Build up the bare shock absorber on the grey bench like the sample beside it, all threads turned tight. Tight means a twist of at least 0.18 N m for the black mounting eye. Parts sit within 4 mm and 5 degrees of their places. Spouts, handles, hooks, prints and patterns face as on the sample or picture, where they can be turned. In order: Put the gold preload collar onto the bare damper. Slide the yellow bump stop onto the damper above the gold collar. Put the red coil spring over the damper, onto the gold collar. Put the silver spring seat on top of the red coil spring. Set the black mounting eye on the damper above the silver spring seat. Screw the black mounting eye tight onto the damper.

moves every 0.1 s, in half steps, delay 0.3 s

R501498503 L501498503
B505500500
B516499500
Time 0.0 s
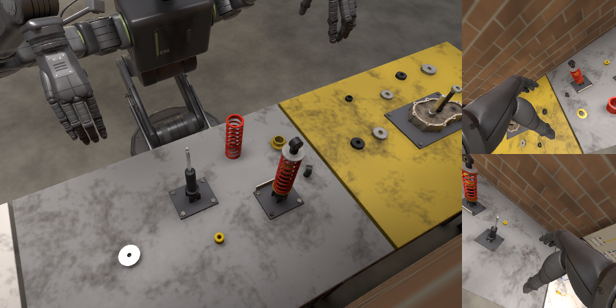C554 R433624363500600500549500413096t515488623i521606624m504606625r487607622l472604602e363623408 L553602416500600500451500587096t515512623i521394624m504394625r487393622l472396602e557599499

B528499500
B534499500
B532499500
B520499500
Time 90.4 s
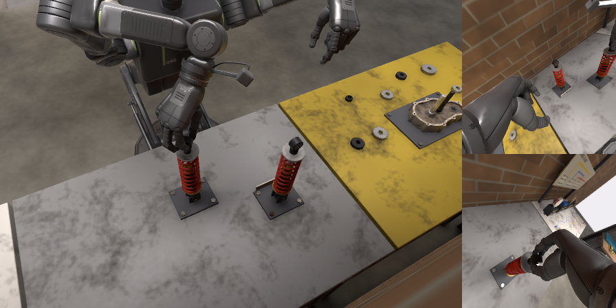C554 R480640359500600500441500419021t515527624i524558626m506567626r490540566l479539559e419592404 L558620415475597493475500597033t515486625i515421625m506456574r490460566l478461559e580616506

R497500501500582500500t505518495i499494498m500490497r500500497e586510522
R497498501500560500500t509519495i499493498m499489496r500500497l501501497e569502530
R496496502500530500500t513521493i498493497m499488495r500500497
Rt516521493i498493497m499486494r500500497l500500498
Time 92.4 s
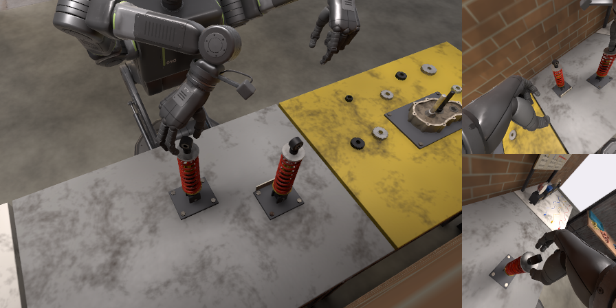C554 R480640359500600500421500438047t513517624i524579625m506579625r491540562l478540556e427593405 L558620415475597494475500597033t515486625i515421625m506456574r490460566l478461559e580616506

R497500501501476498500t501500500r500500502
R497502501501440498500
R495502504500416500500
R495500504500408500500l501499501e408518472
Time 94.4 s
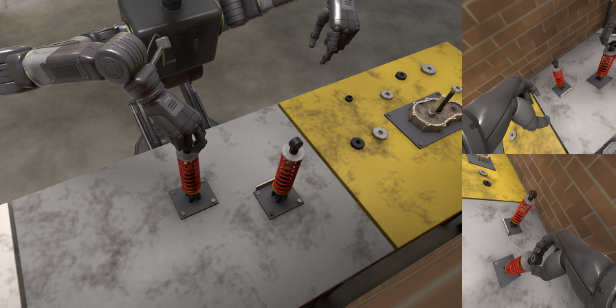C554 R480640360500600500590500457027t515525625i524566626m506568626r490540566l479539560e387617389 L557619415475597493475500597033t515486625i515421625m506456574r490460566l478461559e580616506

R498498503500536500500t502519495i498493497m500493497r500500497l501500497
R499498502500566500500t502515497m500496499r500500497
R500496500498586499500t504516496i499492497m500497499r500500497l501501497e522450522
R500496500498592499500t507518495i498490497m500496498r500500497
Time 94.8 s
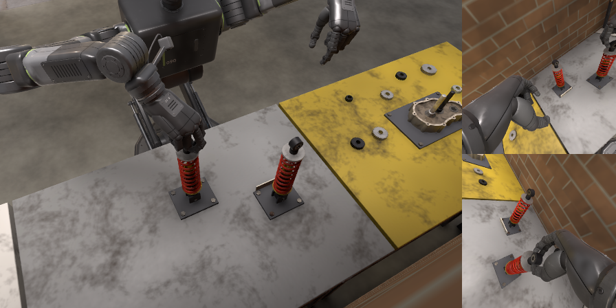C554 R480641359499600500587501451023t514527624i524565626m506564624r490540565l479539559e387617390 L557620415475597494475500597033t515486625i515421625m506456574r490460566l478461559e580616506

R499496497498572499500t512520494i498490497m499495498r500500497l500500498
R498496496498538499500t516522493i497488496m499495498r500500497l500500498
Rt519522493l500500498
R494496494499504502500t512521493i496488496m500493498r500501497l500501498
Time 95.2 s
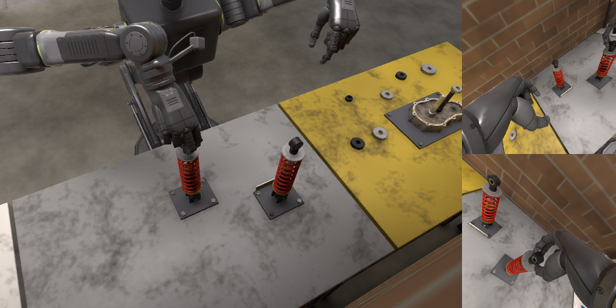C554 R480641360500600501547500412019t505530623i525564625m506563624r490540561l479540555e390609393 L558619415475597493475500597033t515486625i515421625m506456574r490460566l478461559e580615506

Rt498514495i497491497l500501498
Rt498515495
R492494497500498500500t499511496i498494498m500496498
R491494496500488500500t501503499i500498500m500499500l500500501
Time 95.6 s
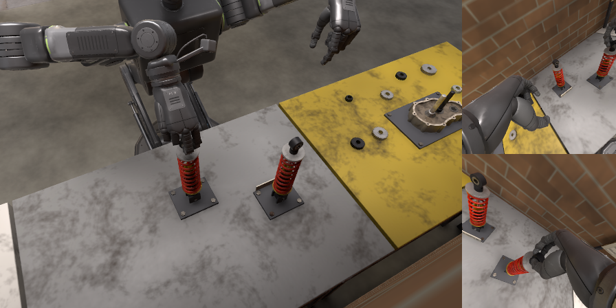C554 R481641360500600500539500408009t519537622i524561625m505561623r490540558l479540552e393606394 L558620415475597493475500597033t515486625i515421625m506456574r490460566l478461559e581616506

R491494496500478500500t501499500i500501500m500501500r500500501
R492494497500472500500t500499500
R493494496500472500500t499498500i499501500m500502500
R495494497501470498500t499498500i499502500m500503500
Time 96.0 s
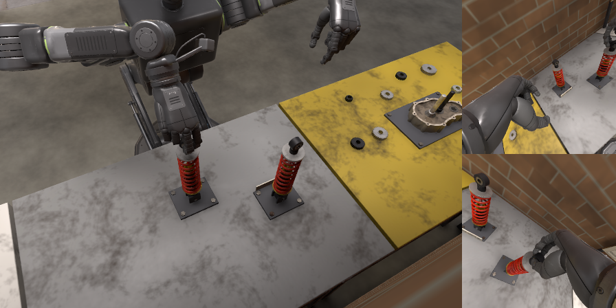C554 R481641360500600500544500410011t519536623i525562625m505561624r490541557l478541552e392607394 L558620415475597493475500597033t515486625i515421625m506456574r490460566l478461559e580615506

R494494498501470498500t497493500i499507499m500508500r500500502l500499501
R494496498500470500500t494484501i500515499m501513501r500500503l500500503e488512497
R496496499500472500500t493481501i499513500r500499503l500500503
R497498501500482500500t495486501i500507501m501507501r500500502l500500503
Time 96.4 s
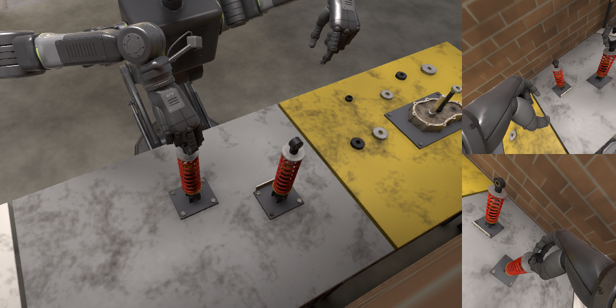C554 R480640360500600500561500421017t521532623i524565625m505564624r490541558l478541553e389610393 L558620415475597493475500597033t515486625i515421625m506456574r490460566l478461559e580615506

R499498502t499496501i500501501r500500502
Rt500502500i500499500r500500502l500500502
Rr500500502
Rr500500502
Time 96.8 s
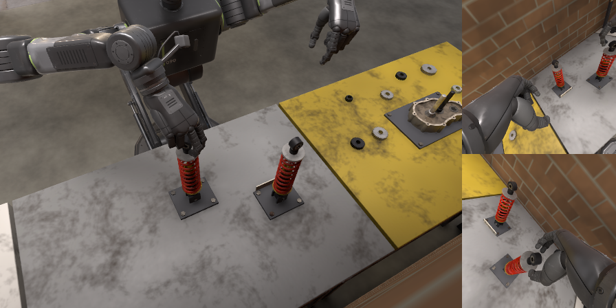C554 R480640359500600500572500431049t515513624i524578625m506576625r490540561l478540556e387612392 L557620415475597494475500597033t515486625i515421625m506456574r490460566l478461559e580616506

Rr500500503l501499502
hold
R501498503
hold
hold
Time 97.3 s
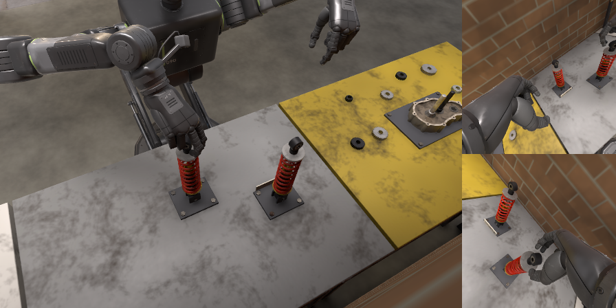C554 R480640359500600500572500431046t515516624i524577625m506577625r490540565l478540559e387612392 L557620415475597494475500597033t515486625i515421625m506456574r490460566l478461559e580616506

hold
R498498503500464500500t500503500i500497500m500497500
R496500502500436500500t500505500i500495500m500496500
R496500499500448500500m500496500
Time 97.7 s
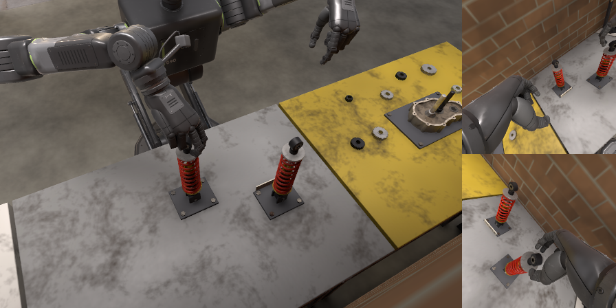C554 R480640360500600500572500431046t515516624i524577625m506577625r490540566l479539560e388612392 L558620415475597494475500597033t515486625i515421625m506456574r490460566l478461559e580616506

Rt500504500i500496500m500496500
R501496503500496500500t500503500i500496500m500496500
Rt500503500i500496500m500496500
R499498502t500504500i500496500m500496500
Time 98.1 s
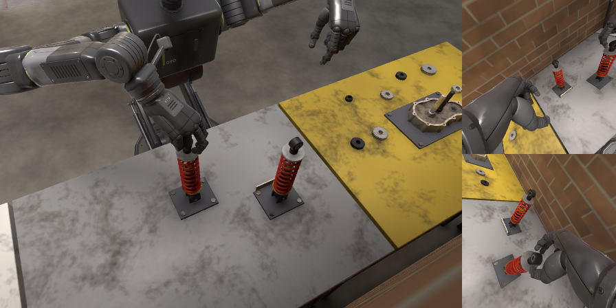C554 R480640359500600500590500456037t515521624i524572625m506573625r490540566l479539560e387617389 L557620415475597494475500597033t515486625i515421625m506456574r490460566l478461559e581616506

Ri500496500m500496500
R497498501500508500500t500504500i500496500m500496500
R499498502500520500500t500499500i500496500m500501500
R499498502500548500500t500501500i499500500m500499500
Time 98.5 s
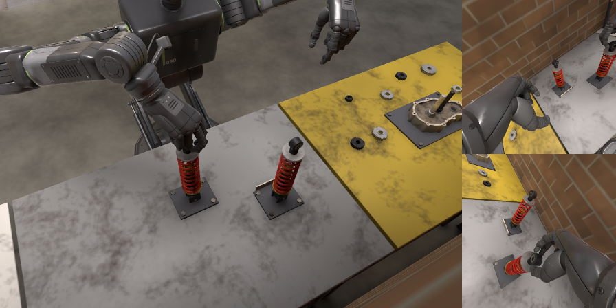C554 R480640360500600500590500457028t515524624i524567625m506568625r490540566l479539560e387617389 L557620415475597493475500597033t515486625i515421625m506456574r490460566l478461559e580615506

R499500502500576500500t501510498i499496499m500496499r500500499l500500499e512456522
R499498504498590499500t502517496i499493498m500492498r500500497l500500497
R501498503497586501500t504519495i499491497m500493497l501500497
R500498500497558501500t507519495i498490497m500494498r500500497
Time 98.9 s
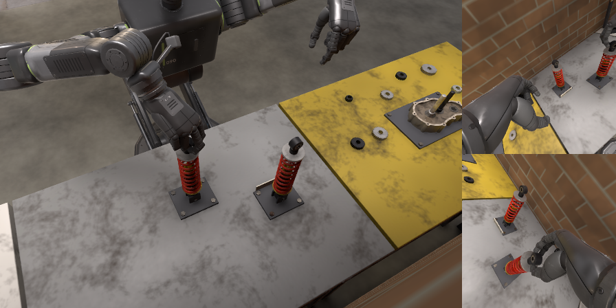C554 R480640359500600501578501437027t514524624i524566625m506566625r490540566l479539560e387615390 L557620415475597494475500597033t515486625i515421625m506456574r490460566l478461559e580616506

R497496498500524500500t504516495i497489496m500493497r500500497l501501498
R492496497t500512496l500500498
Rt499513496i498489497m499491497r500500497l500500498
Rl500500498
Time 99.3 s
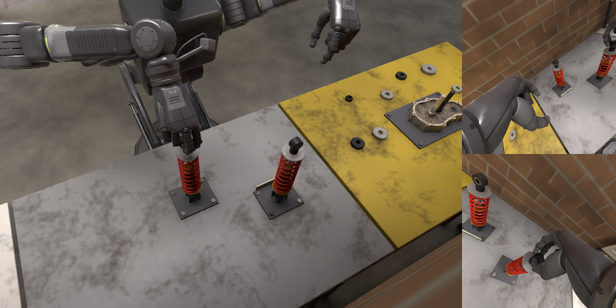C554 R481640360499600500539500408012t518535622i524562624m506561624r491540562l479539556e393606394 L558620415475597493475500597033t515486625i515421625m506456574r490460566l478461559e580616506

R491494499500494500500t499507498i499495499m500496499r500500499l500500499
R491494499500484500500t500500499i500501500m501501500r500500502l500500501
R491494499500474500500t500499499i500501499m501502499r500500502
R493494500501470498500t499499499i499501499m500502499
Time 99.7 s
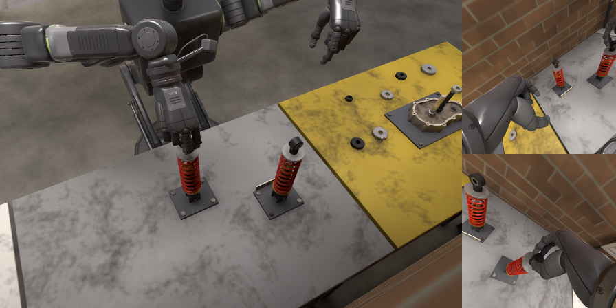C554 R481640360500600500539500408011t518535623i524561625m505560624r491540559l479540554e393606395 L558620415475597493475500597033t515486625i515421625m506456574r490460566l478461559e580616506

R494496498501470498500t498499500i499501499m500502499
R496494499500470500500t498498501i499502500m500503500
R496494499500468500500t496489501i499509500m500510501r500500502l500500502
R496496499501468498500t495484501i499514500m500512501e489512495
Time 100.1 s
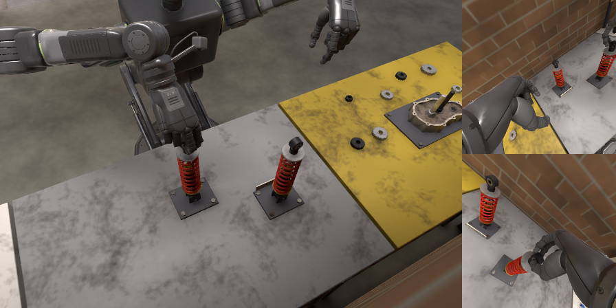C554 R480640360500600500554500416017t520532622i524565625m506563624r491540561l479540555e391608394 L558620415475597493475500597033t515486625i515421625m506456574r490460566l478461559e580616506

R497498501501476498500t495484501i500509501m500510502
R499498502500488500500t498493501m500505501r499500502l500500502
R499498502500496500500t500499500
Rm500501500r500500502l500500502
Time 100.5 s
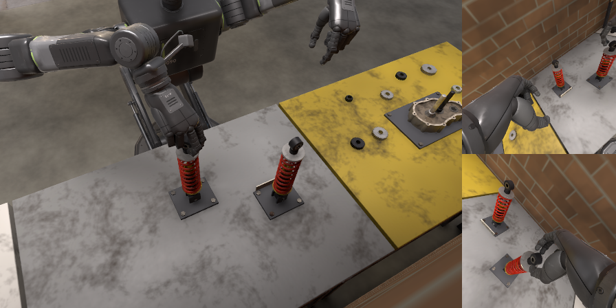C554 R480640360500600500570500429041t516519624i523576625m506574624r491540563l479540557e388612392 L557620415475597494475500597033t515486625i515421625m506456574r490460566l478461559e580616506

hold
R499496502t500501500
R499490502
R498480503
R492462502500498500500
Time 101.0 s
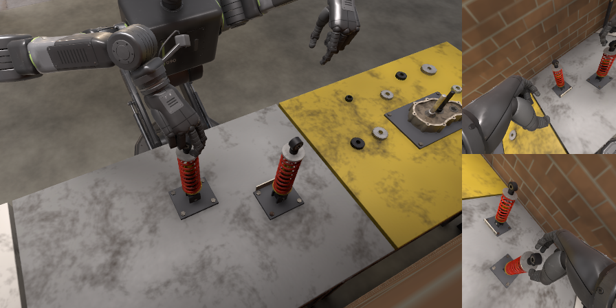C554 R480640359500600500572500431046t515516624i524577626m506577625r490540565l478540559e387612392 L558620415475597494475500597033t515486625i515421625m506456574r490460566l478461559e580616506

R481448499500496500500
R465438495500492500500
R447436493500488500500
R435446490500486500500
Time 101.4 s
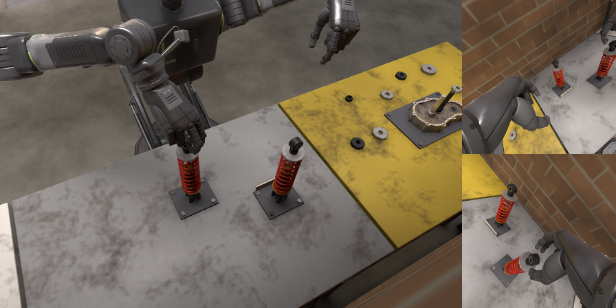C554 R479636359500600500573500431046t515517624i524577626m506577625r490540565l478540559e388611393 L558620415475597494475500597033t515486625i515421625m506456574r490460566l478461559e580616506

R432460490500486500500
R445476492500488500500
R462486496500492500500
R482494498
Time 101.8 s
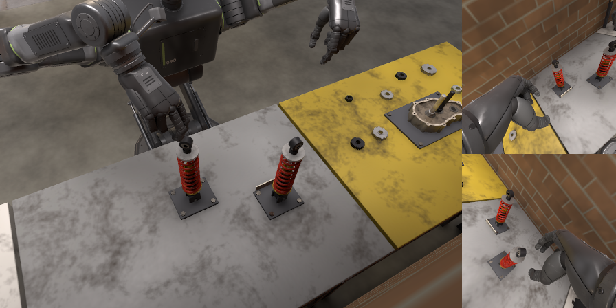C554 R470624358500600500578500437046t515517624i524577626m506577625r490540565l478540559e384610394 L558620415475597493475500597033t515486625i515421625m506456574r490460566l478461559e580616506

R494496501
hold
hold
hold
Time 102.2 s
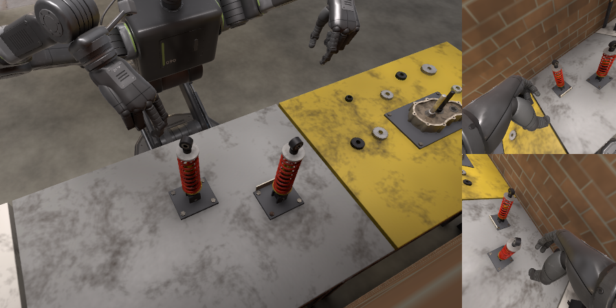C554 R462621356500600500581500442046t515517624i524577626m506577625r490540565l478540559e380613395 L557620415475597494475500597033t515486625i515421625m506456574r490460566l478461559e581616506

R505500503500502500500
R512502503500506500500
R519504503500514500500e511486505
R523504506498522499500
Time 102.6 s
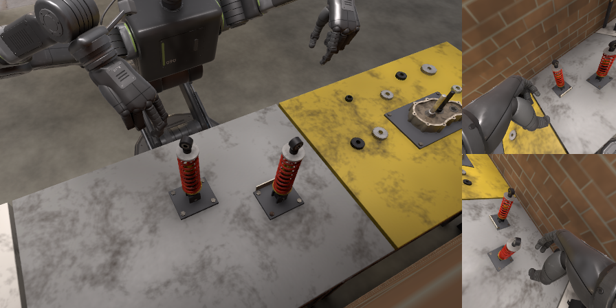C554 R462621356500600500581500442046t515517624i524577626m506577625r490540565l478540559e380612395 L557620415475597494475500597033t515486625i515421625m506456574r490460566l478461559e580616506

R526504508498528499500
R526504508500534500500
R524506507500538500500
R523506506500540500500
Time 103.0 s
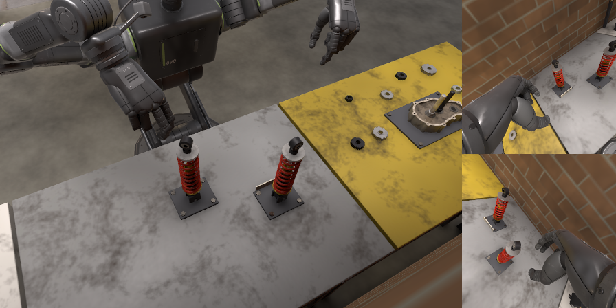C554 R466622357500600500574500433046t515517624i524577626m506577625r490540565l478540559e381610396 L558620415475597494475500597033t515486625i515421625m506456574r490460566l478461559e581616506

R521506505500538500500
R521508505500538500500
R521508505497538501500
R520508506497538501500
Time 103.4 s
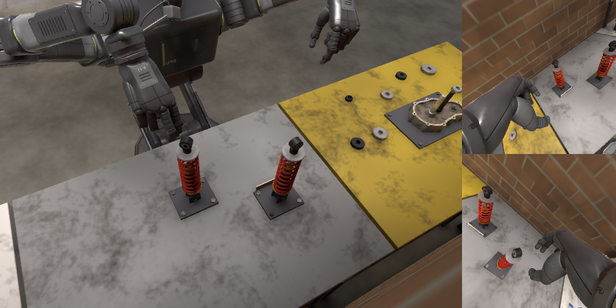C554 R471624358500600500553500415046t515517624i524577626m506577625r490540565l478540559e386606397 L557620415475597494475500597033t515486625i515421625m506456574r490460566l478461559e580616506

R518510505500538500500e539474510
R518512505500540500500
R517512504500540500500
R517514504500538500500
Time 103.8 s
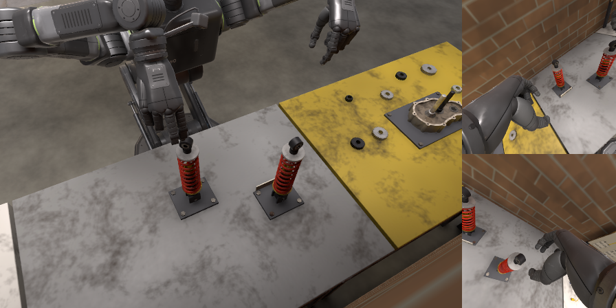C554 R476626358500600500529500404046t515517624i524577626m506577625r490540565l478540559e393602398 L558620415475597494475500597033t515486625i515421625m506456574r490460566l478461559e580616506

R515516503500536500500
R511520502500536500500
R505526503500532500500
R503530502500524500500
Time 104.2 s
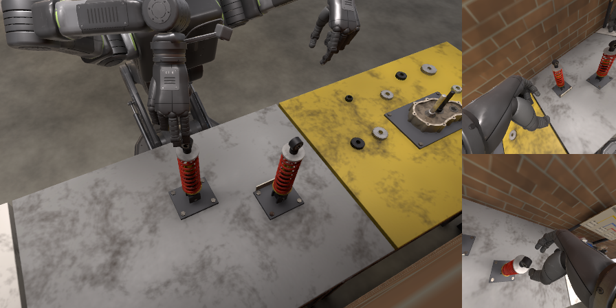C554 R480629359500600500501500400046t515517624i524577626m506577625r490540565l478540559e402597400 L558620415475597494475500597033t515486625i515421625m506456574r490460566l478461559e580616506

R501534503500514500500
R499532502500508500500
R497524501
R497516501
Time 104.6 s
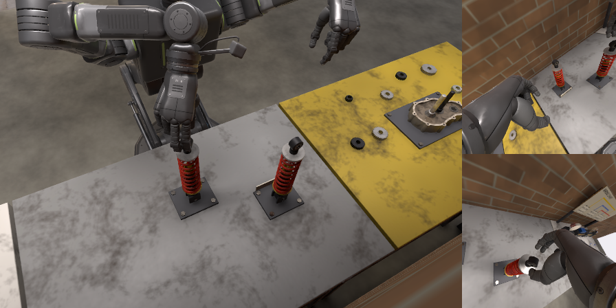C554 R481635359500600500481500402046t515517624i524577626m506577625r490540565l478540559e408597400 L558620415475597494475500597033t515486625i515421625m506456574r490460566l478461559e580616506

hold
hold
R499498502
hold
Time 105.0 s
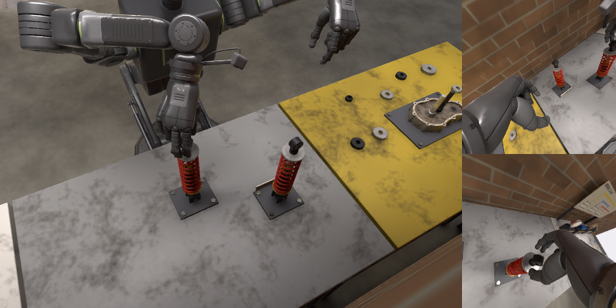C554 R481640359500600500478500402046t515517624i524577626m506577625r490540565l478540559e409598398 L558620415475597493475500597033t515486625i515421625m506456574r490460566l478461559e580616506

hold
Rt500505500i500495500m500495500
R497498501
Ri500495500m500495500
Rt500504500i500495500m500495500
Ri500495500m500495500
Rt500504500i500494500m500495500
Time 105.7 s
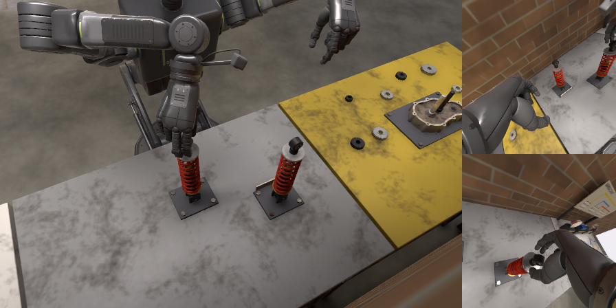C554 R481640359500600500479500402038t515520624i524573626m506573625r490540565l478540559e409598398 L558620415475597493475500597033t515486625i515421625m506456574r490460566l478461559e580616506

Rt500504500i500494500m500495500
Rt500504500i500494500m500495500
Rt500504500i500494500m500495500
Rt500504500i500494500m500495500
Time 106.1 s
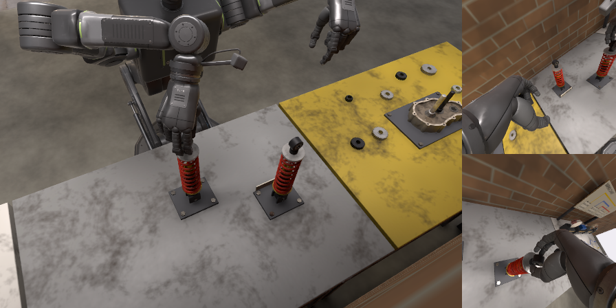C554 R481640359500600500479500402028t515524624i524567626m506567625r490540565l478540559e409598398 L558620415475597493475500597033t515486625i515421625m506456574r490460566l478461559e580616506

Rt500504500i500494500m500499500
Rt500504500i500499499
Rt500506498i499495498m500495498
Rt501519494i498489496m500489495r500501498l501500498
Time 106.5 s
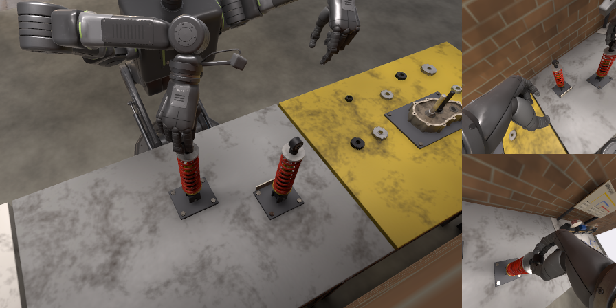C554 R481640359500600500479500402018t515529624i524560626m506562626r490540565l478540559e409598398 L558620415475597494475500597033t515486625i515421625m506456574r490460566l478461559e580616506

Rt503529488i497483493m499483492r500500497
Rt504531487i496482493m499483492l501500497
Rt505532486i496482492r500500497
Rr500500497l500500498
R496498502i497481492r500500497l500500498
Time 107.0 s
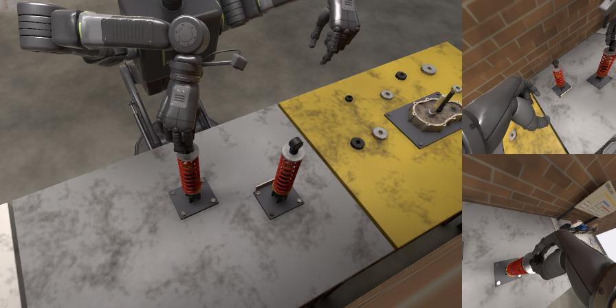C554 R481640359500600500479500402013t515531624i524558626m507560625r491540564l479540558e409598398 L558620415475597494475500597033t515486625i515421625m506456574r490460566l478461559e580616506

Rr499500497l500500498
hold
Rr500501498l500501498
hold
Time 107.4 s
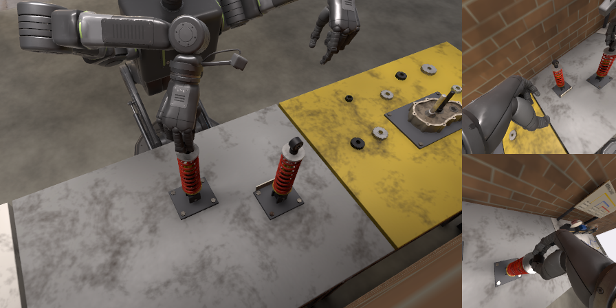C554 R481640359500600500479500402012t515532624i525558626m508559625r491540560l479540555e409598398 L558620415475597493475500597033t515486625i515421625m506456574r490460566l478461559e580616506

hold
R496498502500506500500t506531486r499501499l500501499
R497498501500512500500
R497498501500524500500e524492507
R496498499501538498500r500502499
R496498499500548500500
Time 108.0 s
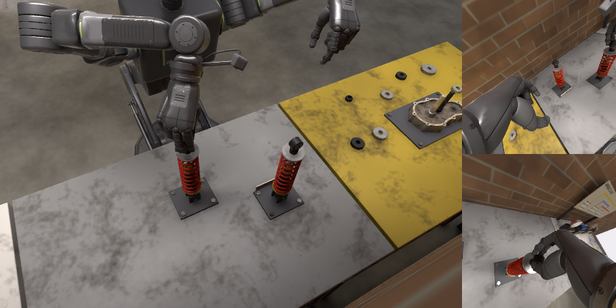C554 R481640359500600500477500403012t515532624i525558626m508559625r490541557l478541552e409598398 L558620415475597493475500597033t515486625i515421625m506456574r490460566l478461559e580616506

R494500498500552500500
R493500500500544500500t509532486i496485494m496483492l500500499
R492500502500524500500m496482491
Rt514532486i496487494
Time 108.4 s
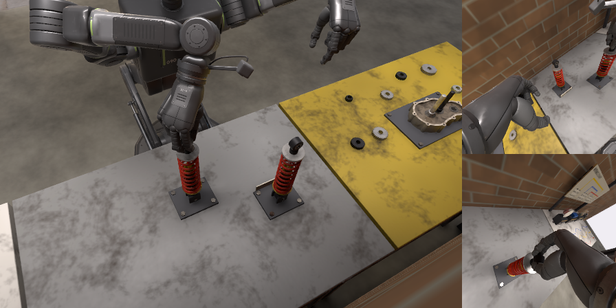C554 R482640359500600500456500410011t513532624i525556625m509560625r490543556l478542551e415597400 L558620415475597493475500597033t515486625i515421625m506456574r490460566l478461559e581615506

hold
Rt516532485m498482491
hold
R492498502t517533485
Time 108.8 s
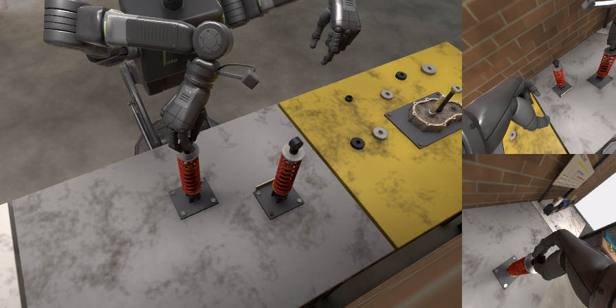C554 R482640358500600499440500420010t509532623i524554625m507561626r490543556l478542551e420596400 L558620415475597494475500597033t515486625i515421625m506456574r490460566l478461559e580615506

R494498501
R497500501
R500500500t518533485m498481491
Rm498480490
hold
